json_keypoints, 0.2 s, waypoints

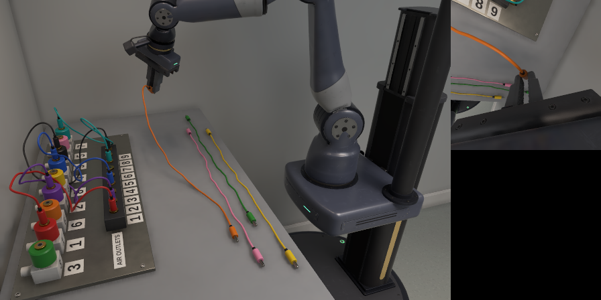R 522 -214 183, 16 -36 -92, 62 -69 38, 11. Base. Camera 625 751 498, -27 -84 -48, -95 31 0
{"arm": {"points": [503.1, -170.8, 293.5, 512.9, -203.2, 177.4, 532.0, -224.4, 189.0]}, "base": [0.0, 0.0, 0.000]}

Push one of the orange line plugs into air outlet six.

{"arm": {"points": [516.4, -147.0, 305.4, 542.6, -170.6, 190.2, 551.7, -187.0, 197.4]}, "base": [0.0, 0.2, 0.000]}
